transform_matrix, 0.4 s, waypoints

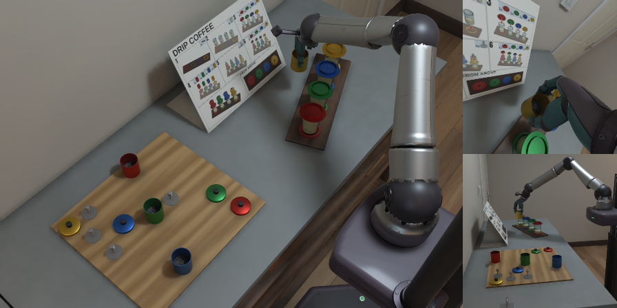R 615 -377 1033, 0 0 -100, 60 -80 0, 47, tips 16 14 124, 24 76 126, 6 77 125, -10 43 56, -22 42 51. Base. Camera -35 720 2180, 39 -46 -80, -76 -65 0
matrix: 0.797 0.605 0.000 0.615 0.605 -0.797 -0.002 -0.377 -0.001 0.002 -1.000 1.033; gripper: 0.047; thumb: 0.016 0.014 0.124; index: 0.024 0.076 0.126; middle: 0.006 0.077 0.125; ring: -0.010 0.043 0.056; little: -0.022 0.042 0.051
base: 0.000 0.000 0.000

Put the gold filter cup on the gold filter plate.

matrix: 0.842 0.540 0.002 0.592 0.540 -0.842 -0.005 -0.521 -0.001 0.005 -1.000 1.046; gripper: 0.032; thumb: 0.016 0.030 0.122; index: 0.023 0.067 0.125; middle: 0.006 0.068 0.124; ring: -0.011 0.043 0.056; little: -0.021 0.042 0.051
